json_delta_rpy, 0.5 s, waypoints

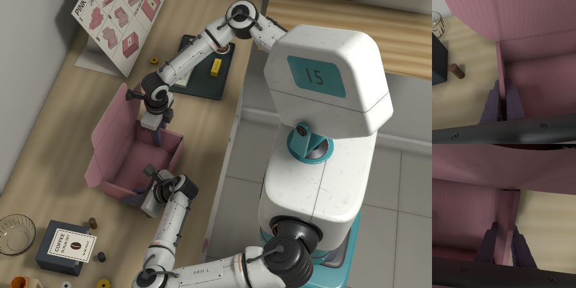R 515 -178 854, 0 1 -100, -7 -100 -1, 25. L 532 44 852, 71 -5 -70, -7 -100 0, 9. Base. Camera 83 718 2399, 14 -51 -85, -95 -30 2

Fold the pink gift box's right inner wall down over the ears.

{"right": {"position": {"x": 0.2, "y": -7.2, "z": -1.9}, "rotation": {"roll": -0.8, "pitch": 0.0, "yaw": 0.0}, "grip": 0.00}, "left": {"position": {"x": 0.4, "y": 0.3, "z": -0.9}, "rotation": {"roll": -0.1, "pitch": 0.3, "yaw": 0.0}, "grip": 0.00}}
